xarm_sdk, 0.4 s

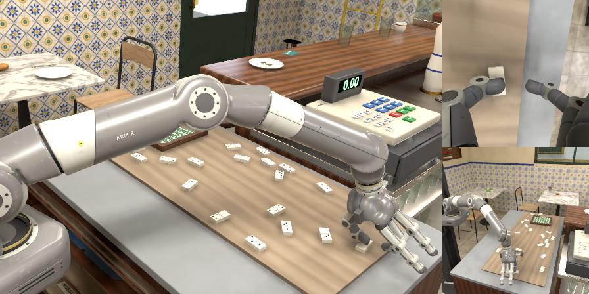R 721 -511 35, 23 -21 -95, -19 -97 17, 31, tips 0 -28 158, 30 124 157, 0 26 160, -30 124 157. Base. Camera -306 -677 738, 76 47 -44, 55 -83 7
arm.set_servo_cartesian([720.6, -511.2, 34.6, 169.7, -15.5, -8.2])
arm.set_gripper_position(174)
arm.move_thumb(0.0, -28.2, 157.9)
arm.move_index(30.3, 124.4, 156.9)
arm.move_middle(0.0, 26.2, 160.1)
arm.move_ring(-30.3, 124.4, 157.4)
base.move(0.0, 0.0, 0.0)

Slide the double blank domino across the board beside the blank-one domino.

arm.set_servo_cartesian([741.9, -484.1, 30.3, 169.7, -14.9, -8.2])
arm.set_gripper_position(175)
arm.move_thumb(0.0, -28.2, 157.8)
arm.move_middle(0.0, 26.2, 159.4)
arm.move_ring(-30.3, 124.6, 157.3)
